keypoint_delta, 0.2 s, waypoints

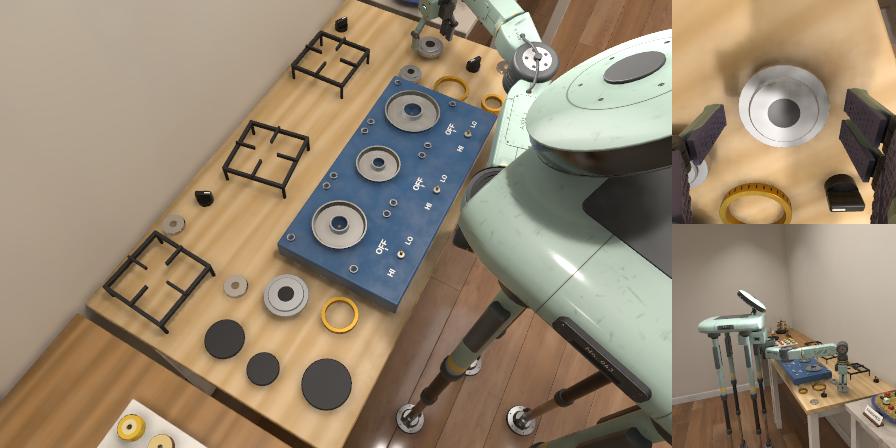R 256 941 1124, 0 100 0, 87 0 49, 92. Base. Camera 983, 0 87 50, 100 0 0

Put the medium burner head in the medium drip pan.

R500513500500500500500500500 B500500500
